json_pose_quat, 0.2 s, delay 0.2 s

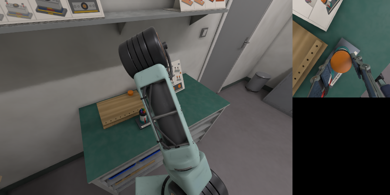R 550 6 152, 10 -1 -99, -26 -97 -2, 52. Base. Camera 2 129 734, 72 -5 -69, -7 -100 0
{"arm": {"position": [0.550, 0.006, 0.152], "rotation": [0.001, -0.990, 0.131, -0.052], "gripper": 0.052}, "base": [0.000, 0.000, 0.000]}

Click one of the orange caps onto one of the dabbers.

{"arm": {"gripper": 0.066}}
